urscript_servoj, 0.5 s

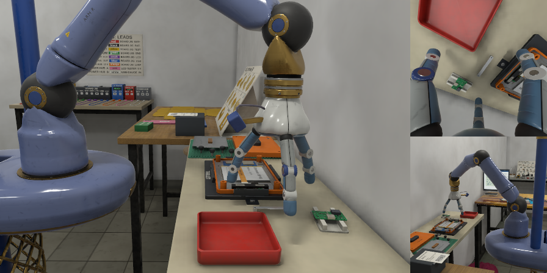R joints 4 35 -27 89 17 60 -125, 526 -198 859, 0 0 -100, 0 100 0, 142, tips 0 -82 147, 70 40 147, -71 41 147. Torso joints 426. Base. Camera 398 -673 1047, 1 98 -22, 100 -1 1
servoj([0.0771, 0.6109, -0.4656, 1.5586, 0.3019, 1.0422, -2.1895])
rq_move(0)
set_thumb([0.000, -0.082, 0.147])
set_index([0.070, 0.040, 0.147])
set_middle([-0.071, 0.041, 0.147])
set_torso([0.426])
set_base([0.000, 0.000, 0.0000])

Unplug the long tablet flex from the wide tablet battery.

servoj([0.0122, 0.5874, -0.4999, 1.6078, 0.3147, 1.0253, -2.0082])
rq_move(36)
set_thumb([0.000, -0.068, 0.146])
set_index([0.059, 0.034, 0.146])
set_middle([-0.059, 0.034, 0.146])
set_base([0.000, 0.000, -0.0001])
